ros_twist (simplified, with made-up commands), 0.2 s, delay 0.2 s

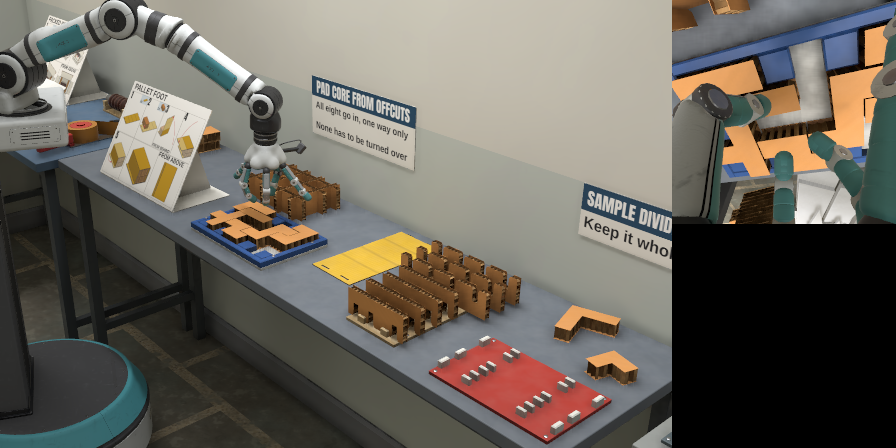R 636 -331 107, -3 7 -100, -71 -70 -3, 45, tips 0 -31 147, 107 -35 134, 18 24 146, -18 25 147, -112 -37 130. Base. Camera 209 -2419 976, 26 88 -41, 96 -29 0

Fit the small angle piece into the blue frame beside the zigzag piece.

twist: {linear: {x: 0.003, y: 0.003, z: 0.003}, angular: {x: 0.00, y: 0.00, z: 0.00}}
gripper: {position: 0.045}
thumb: {thumb_x: 0.000, thumb_y: 0.000, thumb_z: 0.000}
index: {index_x: 0.000, index_y: 0.000, index_z: 0.000}
middle: {middle_x: 0.000, middle_y: 0.000, middle_z: 0.000}
ring: {ring_x: 0.000, ring_y: 0.000, ring_z: 0.000}
little: {little_x: 0.000, little_y: 0.000, little_z: 0.000}
cmd_vel: {linear: {x: 0.020, y: -0.055}, angular: {z: 0.00}}
